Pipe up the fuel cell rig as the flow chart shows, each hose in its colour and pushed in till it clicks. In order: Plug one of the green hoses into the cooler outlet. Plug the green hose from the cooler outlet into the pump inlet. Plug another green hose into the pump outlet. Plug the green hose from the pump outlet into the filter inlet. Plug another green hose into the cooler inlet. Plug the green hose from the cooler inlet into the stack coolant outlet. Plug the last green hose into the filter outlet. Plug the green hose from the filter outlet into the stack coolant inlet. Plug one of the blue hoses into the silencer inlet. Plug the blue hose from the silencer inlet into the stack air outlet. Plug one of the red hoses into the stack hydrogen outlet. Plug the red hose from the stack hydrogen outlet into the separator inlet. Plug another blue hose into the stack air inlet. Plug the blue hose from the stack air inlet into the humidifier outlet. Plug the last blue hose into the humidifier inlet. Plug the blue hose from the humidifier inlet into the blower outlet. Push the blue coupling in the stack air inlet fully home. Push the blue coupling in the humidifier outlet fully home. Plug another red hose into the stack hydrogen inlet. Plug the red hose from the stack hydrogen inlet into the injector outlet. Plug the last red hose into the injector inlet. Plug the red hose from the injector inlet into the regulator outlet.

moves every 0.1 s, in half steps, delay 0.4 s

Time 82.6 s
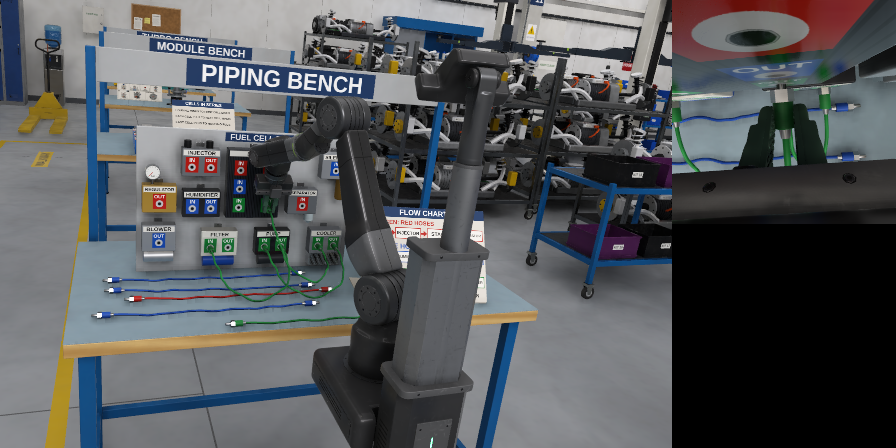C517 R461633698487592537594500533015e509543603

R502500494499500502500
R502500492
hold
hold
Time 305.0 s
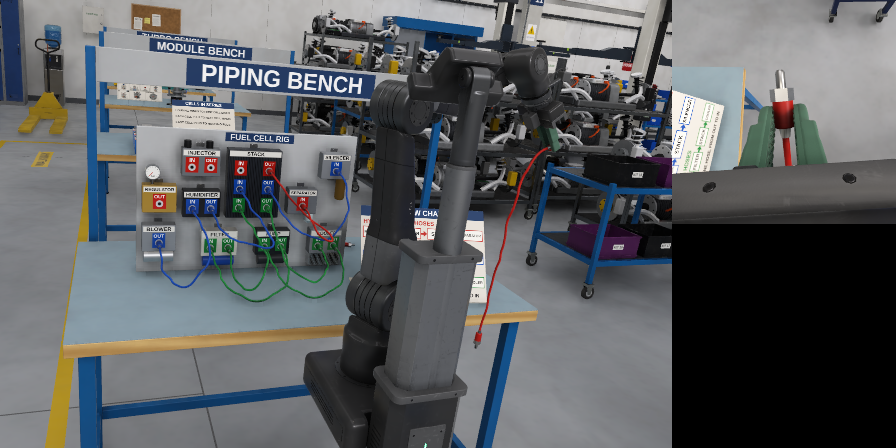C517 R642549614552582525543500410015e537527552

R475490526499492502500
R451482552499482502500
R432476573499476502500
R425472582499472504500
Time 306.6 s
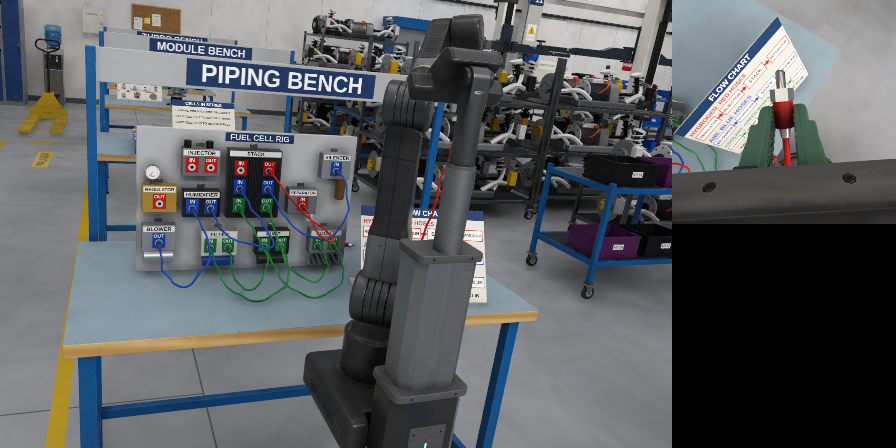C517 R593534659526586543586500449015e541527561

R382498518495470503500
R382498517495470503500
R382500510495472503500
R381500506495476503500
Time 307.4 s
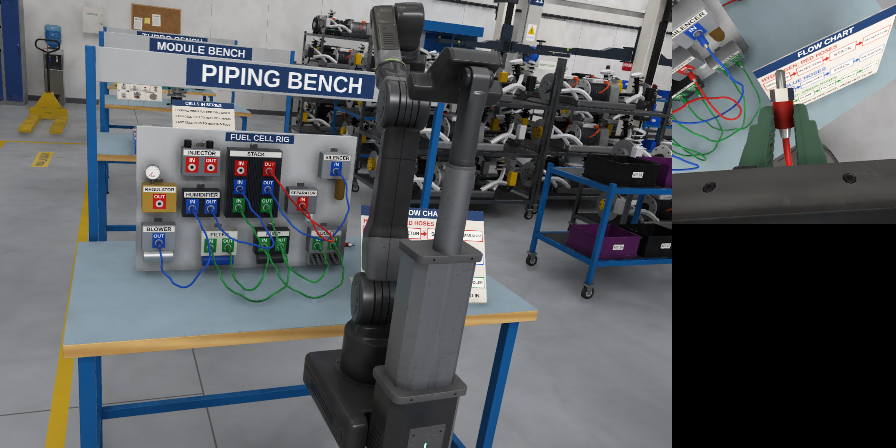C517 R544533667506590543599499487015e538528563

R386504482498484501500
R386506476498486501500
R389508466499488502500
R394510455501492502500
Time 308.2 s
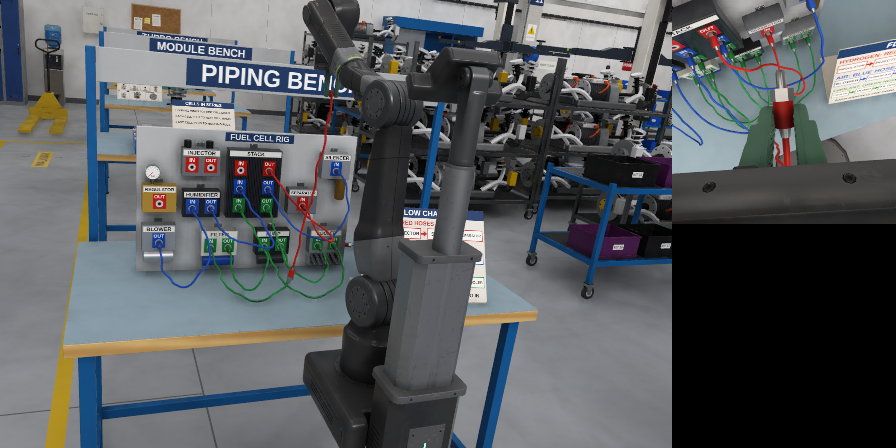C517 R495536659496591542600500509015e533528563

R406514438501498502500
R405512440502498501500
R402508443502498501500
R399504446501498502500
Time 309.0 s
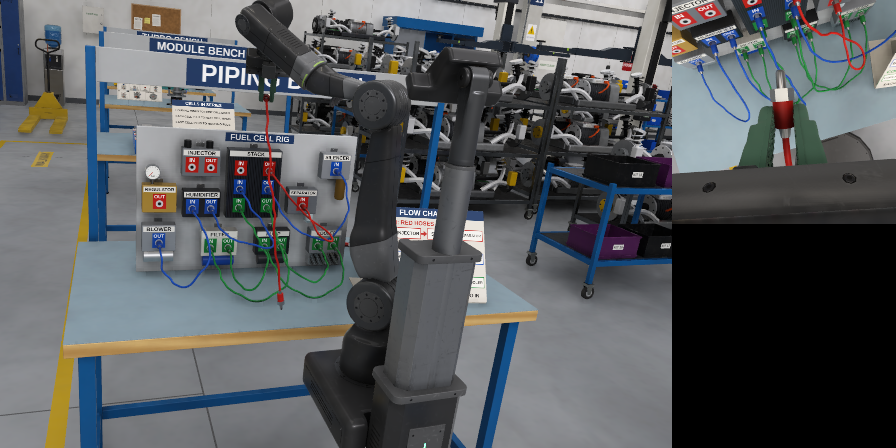C517 R454540635494589545599500513015e525528562

R417522490502498501500
R444548512500496500500
R491566537499494502500
R529576555498494501500
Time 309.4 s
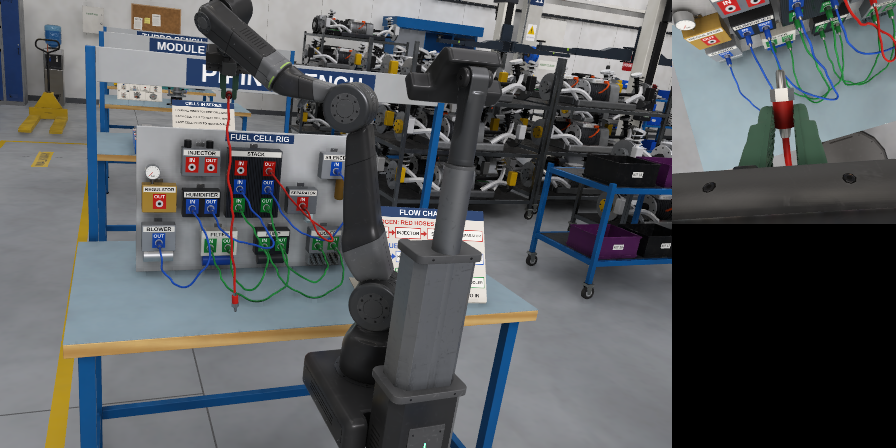C517 R431540626494588547599500513015e507533564

R554578562498494501500
R555580561498494501500
R555578561498494499500
R552578562496494499500
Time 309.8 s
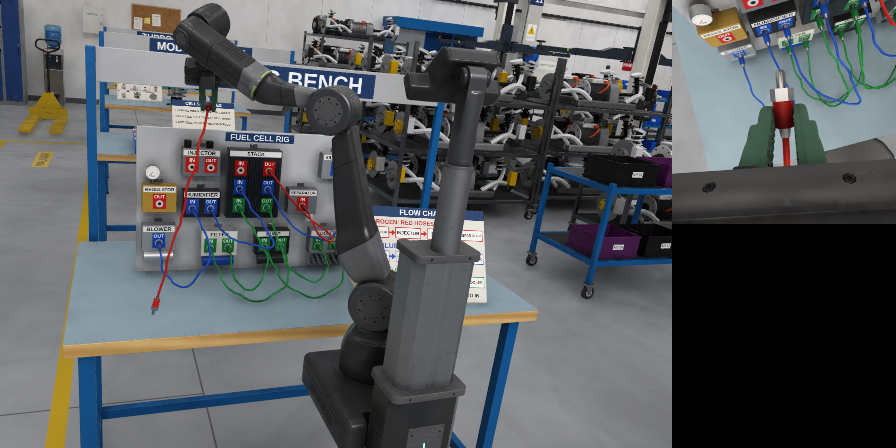C517 R426553633492588547599500517015e507533565

R550578563496494499500
R547578566496494499500
R535576571496492499500
R522574578496492499500
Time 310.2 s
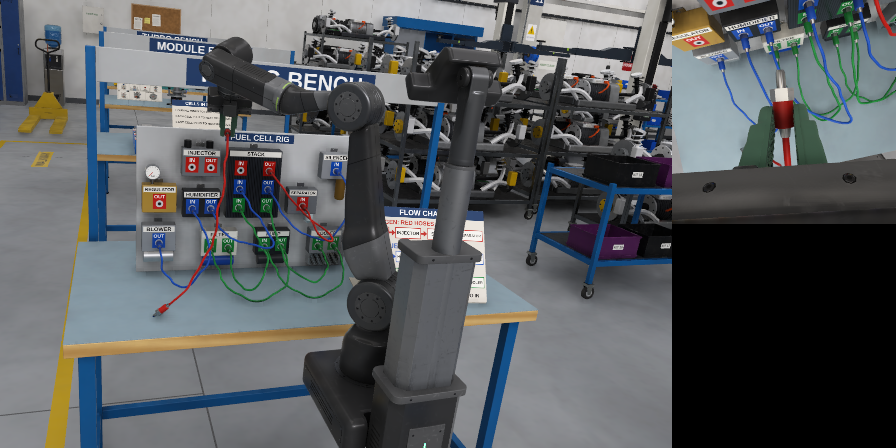C517 R437570646490589544598500521015e516530567

R508572584494492498500
R497566585494490498500
R491554579496492499500
R488542567498494499500
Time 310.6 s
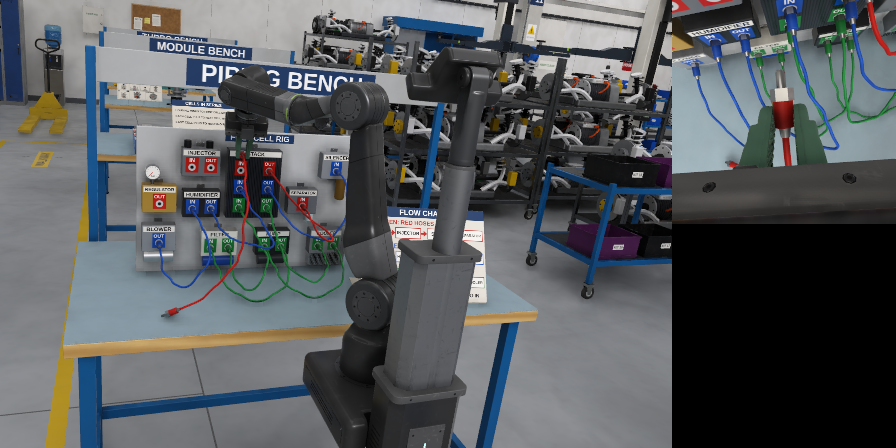C517 R444587662489591541596500527015e515531572

R489530551
R493520538500498500500
R499508518
R501502504
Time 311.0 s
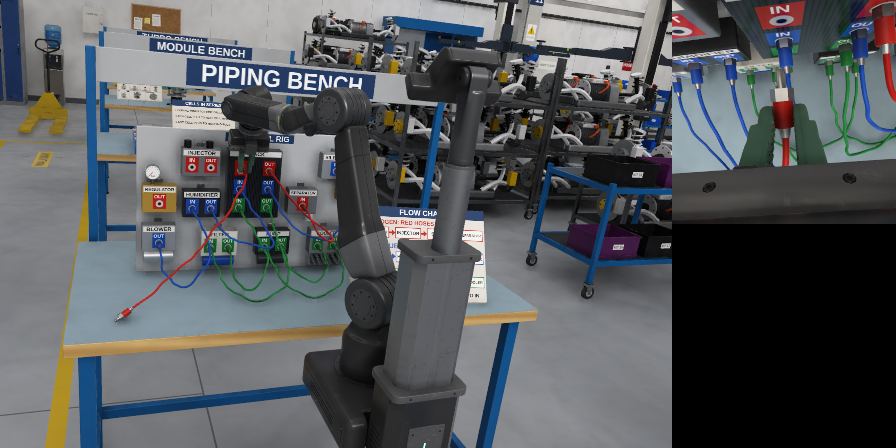C517 R442600679488592536595500532015e506537585

hold
hold
hold
hold
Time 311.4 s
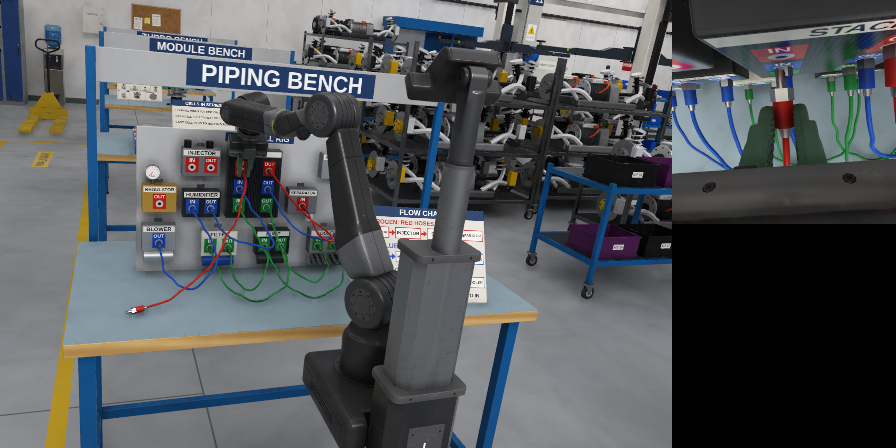C517 R441603684487592536594500533015e504539589

R505496497
R507496496
hold
hold
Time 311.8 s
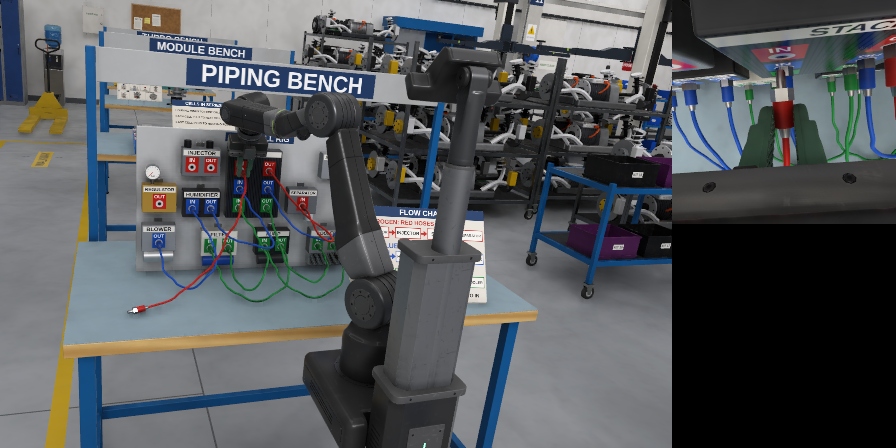C517 R441603684487592536594500533015e504539589

hold
hold
R501498504498498499500
R499500510
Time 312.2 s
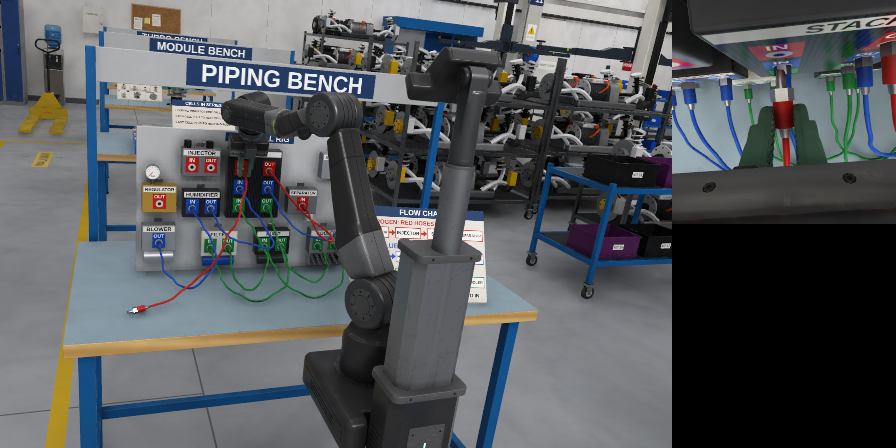C517 R442603684487592536594500533015e504539589

R498500514498498499500
R498498514
R498498512
R498498512
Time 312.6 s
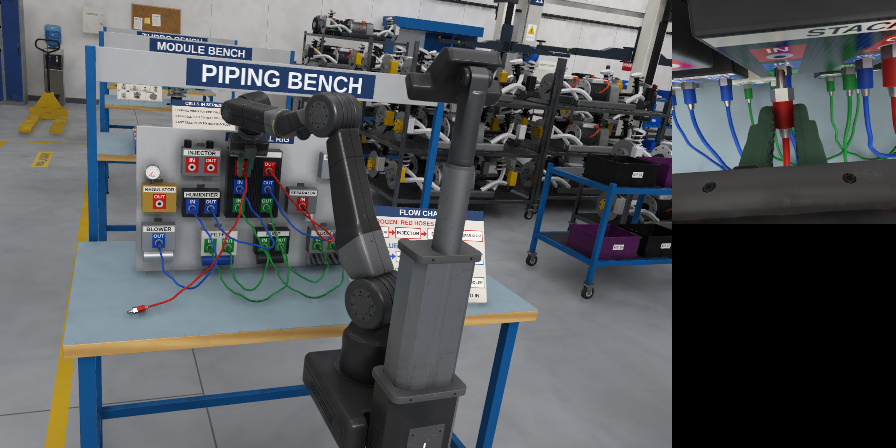C517 R441603685487593535594500534015e503540590

hold
hold
hold
hold
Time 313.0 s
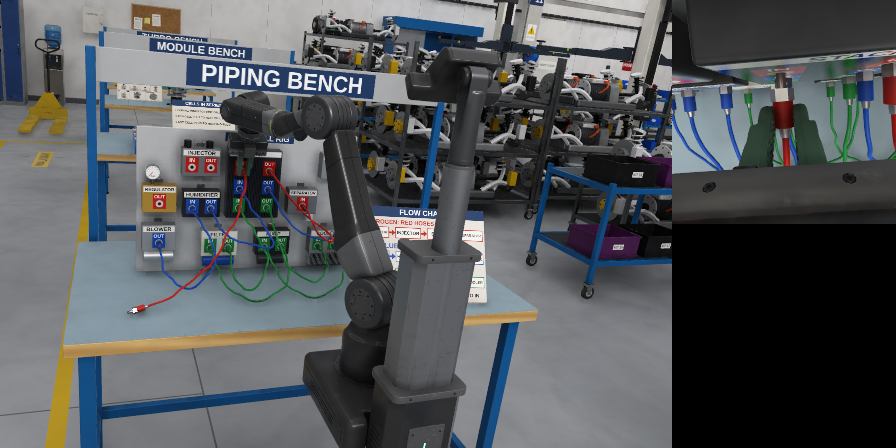C517 R440603687488593535594500534015e501541592

R497500511502500501500
R494500519504500501500
R492500525
R492500527
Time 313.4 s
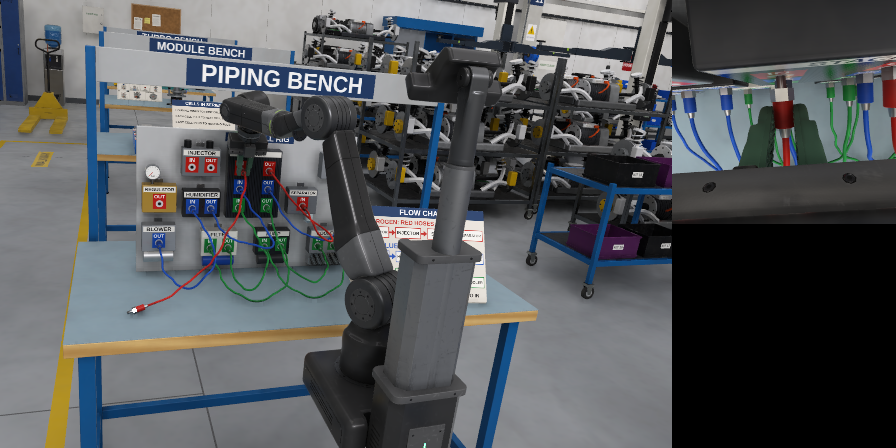C517 R440603688488593534594500534015e501542593

R492500525
hold
R495500517
hold
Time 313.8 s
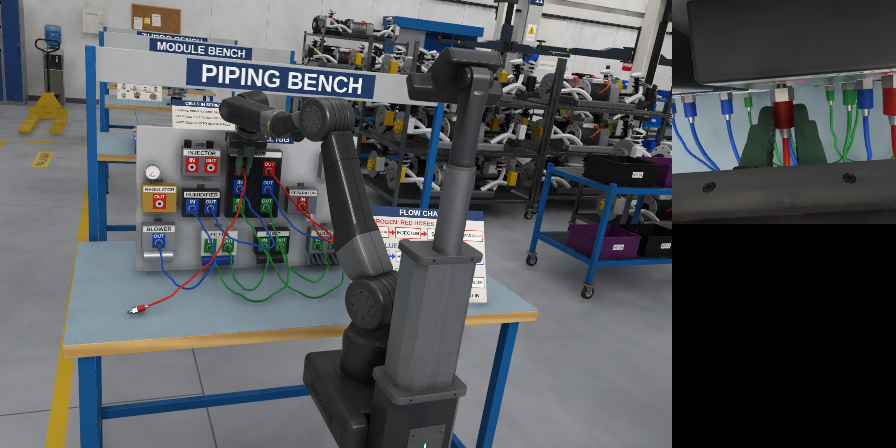C517 R439603690488593534594499534015e499544595

R495500515
R498498506501500502500
R504498495499500502500
R504498493
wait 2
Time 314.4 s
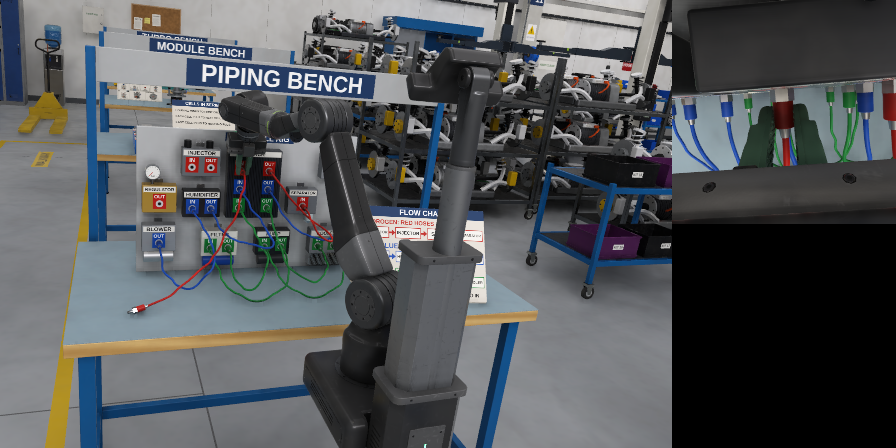C517 R439603690488593534594500534015e499544595

R502498499
R501498502500500500515
hold
hold
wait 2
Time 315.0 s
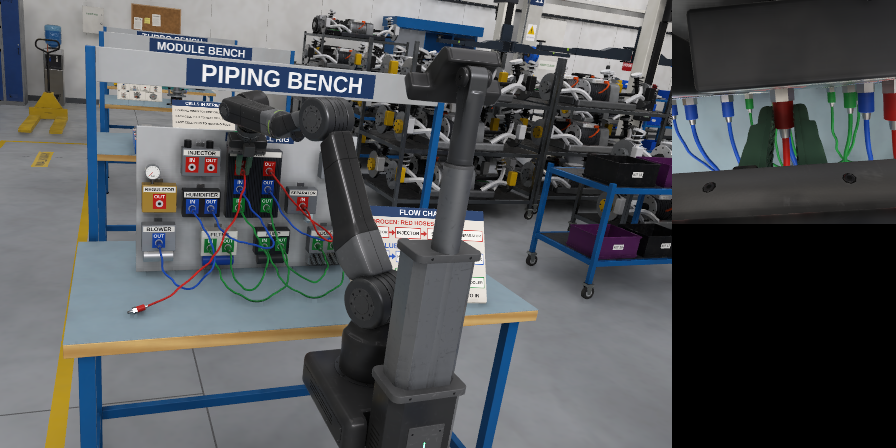C517 R439603690487593534594500534015e500543595

hold
hold
hold
hold
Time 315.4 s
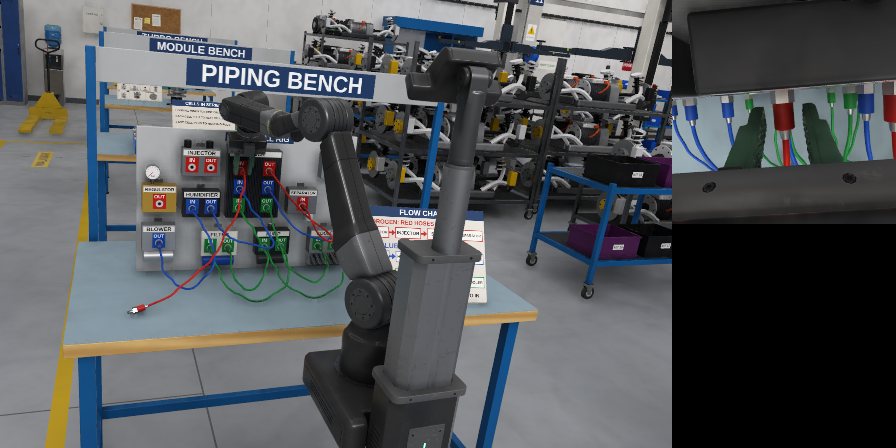C517 R439603691488593534594500534030e500543595

R503474482500498500500
R503454463498494499500
R493462435497482497500
R479492416493472496500
R468514405492466493500
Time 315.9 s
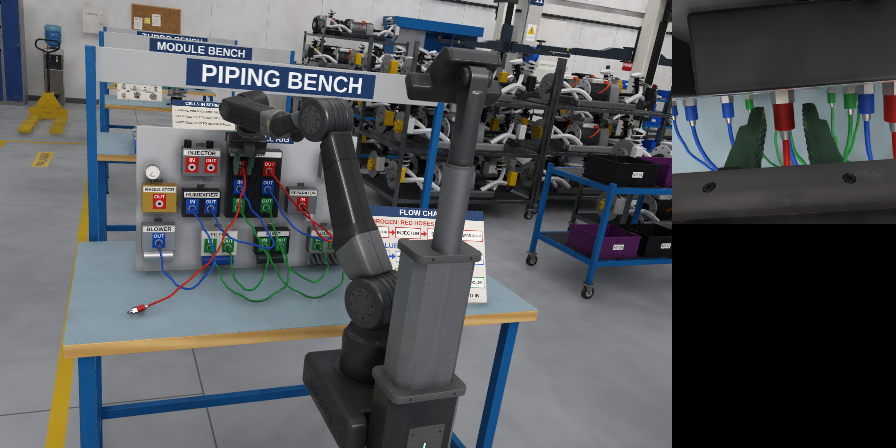C517 R439603690488593534594500534030e500543594

R465522402492462493500
R462528399492462493500
R462532399492462493500
R459536400492462491500
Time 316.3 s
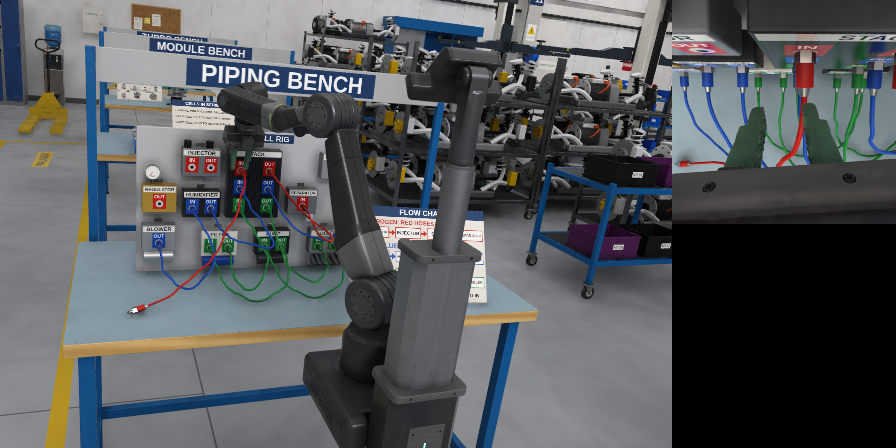C517 R436597676485595529588499548030e503538586

R459538402492462491500
R461540402492462491500
R463544403494462492500
R462548405495462490500
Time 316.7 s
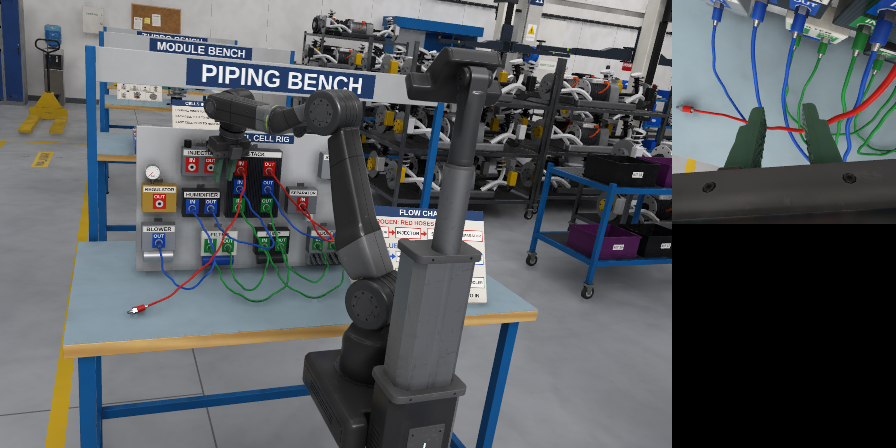C517 R428604655484597519571498571030e503537579

R461552409495462490500
R462558418495462490500
R462560424497462491500
R460566431497462491500
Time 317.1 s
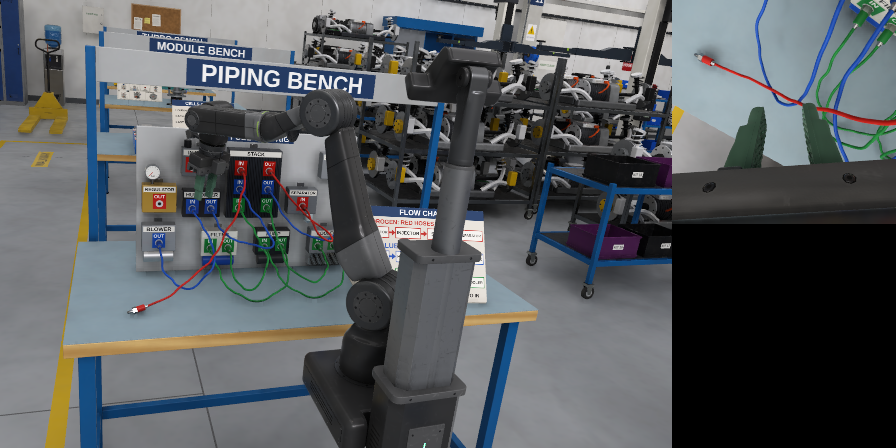C517 R419613634486598511548497588030e499537574

R456572439498462491500
R453578448498462491500
R450582458498462491500
R446588471498462491500
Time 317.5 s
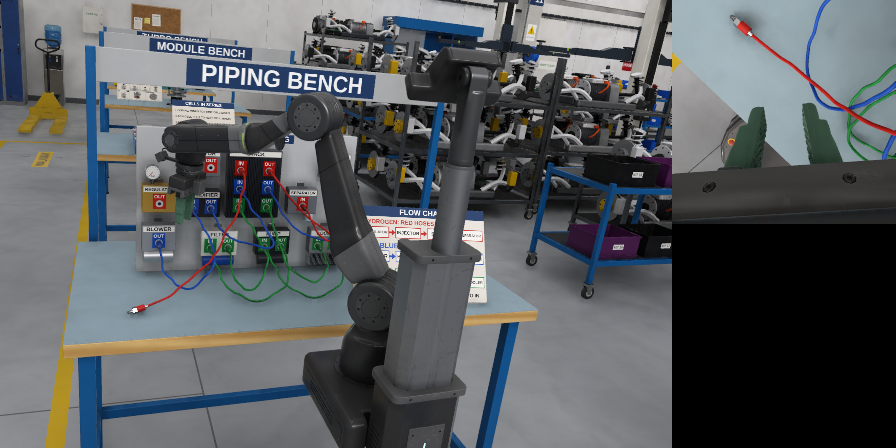C517 R410626617492600505522497598030e490541571

R449590482500462492500
R466582502500464494500
R484570518499466496500
R503554526498476499500
